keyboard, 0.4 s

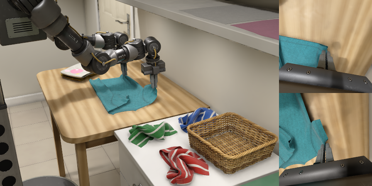R 60 619 1492, 5 100 3, 95 -5 32, 4. L -101 656 1773, 8 100 2, 95 -8 31, 3. Camera 691, -1 40 91, 100 2 0

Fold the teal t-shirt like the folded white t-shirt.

R> a33 r24 s12 i3 l4 x4 L> a14 r11 s5 i2 l5 x3
